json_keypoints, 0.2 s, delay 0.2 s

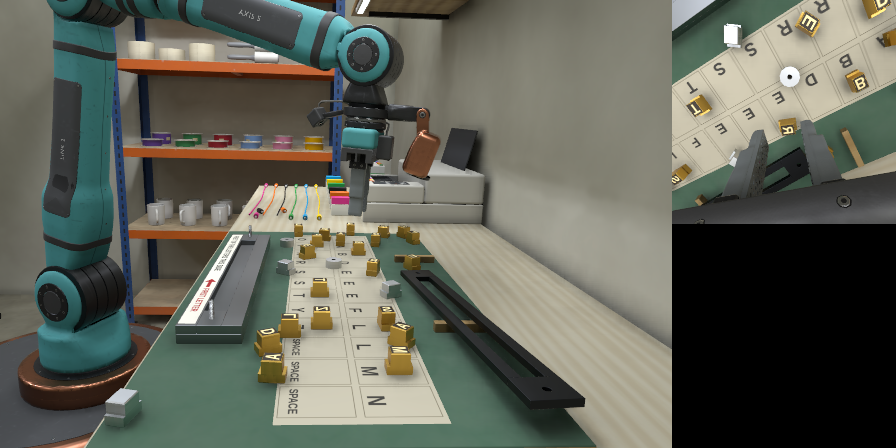R 660 -98 120, -5 -1 -100, 2 100 -1, 32. Camera 777 -855 263, -19 96 -22, 98 20 3
{"arm": {"points": [666.4, -96.2, 239.6, 659.9, -123.9, 120.1, 661.0, -71.8, 119.4]}}

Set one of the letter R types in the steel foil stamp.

{"arm": {"points": [685.2, -100.6, 186.0, 682.6, -126.9, 66.1, 687.4, -75.0, 66.0]}}
